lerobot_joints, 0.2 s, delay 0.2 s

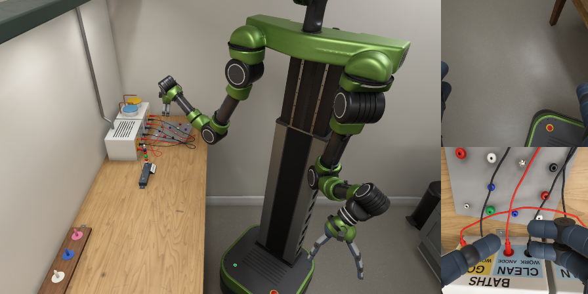R joints 88 17 106 -28 -85 -136, 52 -762 145, 3 -18 -98, 73 68 -10, 24, tips 0 -21 129, 12 20 130, -12 20 131. L joints 43 -17 144 45 -113 70, 361 360 152, 47 25 -85, 22 -96 -16, 126, tips 0 75 145, 12 -74 147, -12 -74 147. Torso joints 665. Base. Camera 1005 406 961, -64 -51 -58, -64 77 3
{"right_j1.pos": 87.9, "right_j2.pos": 17.2, "right_j3.pos": 106.5, "right_j4.pos": -27.9, "right_j5.pos": -85.2, "right_j6.pos": -135.6, "right_grip.pos": 19, "right_thumb_x.pos": 0.0, "right_thumb_y.pos": -21.3, "right_thumb_z.pos": 129.4, "right_index_x.pos": 11.5, "right_index_y.pos": 20.0, "right_index_z.pos": 130.5, "right_middle_x.pos": -11.5, "right_middle_y.pos": 20.0, "right_middle_z.pos": 130.5, "left_j1.pos": 43.4, "left_j2.pos": -17.4, "left_j3.pos": 144.2, "left_j4.pos": 45.3, "left_j5.pos": -113.2, "left_j6.pos": 69.7, "left_grip.pos": 100, "left_thumb_x.pos": 0.0, "left_thumb_y.pos": 75.2, "left_thumb_z.pos": 145.4, "left_index_x.pos": 11.5, "left_index_y.pos": -74.1, "left_index_z.pos": 146.5, "left_middle_x.pos": -11.5, "left_middle_y.pos": -74.1, "left_middle_z.pos": 146.5, "t1.pos": 665.5, "forward.pos": 0.0, "left.pos": 0.0, "turn_left.pos": 0.0}

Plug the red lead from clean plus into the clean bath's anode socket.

{"right_j1.pos": 89.3, "right_j2.pos": 9.8, "right_j3.pos": 126.3, "right_j4.pos": -29.3, "right_j5.pos": -93.6, "right_j6.pos": -142.9, "right_grip.pos": 19, "right_thumb_x.pos": 0.0, "right_thumb_y.pos": -21.1, "right_thumb_z.pos": 129.3, "right_index_x.pos": 11.5, "right_index_y.pos": 19.8, "right_index_z.pos": 130.5, "right_middle_x.pos": -11.5, "right_middle_y.pos": 19.9, "right_middle_z.pos": 130.6, "left_j1.pos": 43.4, "left_j2.pos": -17.4, "left_j3.pos": 144.2, "left_j4.pos": 45.4, "left_j5.pos": -113.2, "left_j6.pos": 69.7, "left_grip.pos": 100, "left_thumb_x.pos": 0.0, "left_thumb_y.pos": 75.2, "left_thumb_z.pos": 145.4, "left_index_x.pos": 11.5, "left_index_y.pos": -74.1, "left_index_z.pos": 146.5, "left_middle_x.pos": -11.5, "left_middle_y.pos": -74.1, "left_middle_z.pos": 146.5, "t1.pos": 665.5, "forward.pos": 0.0, "left.pos": 0.0, "turn_left.pos": 0.0}
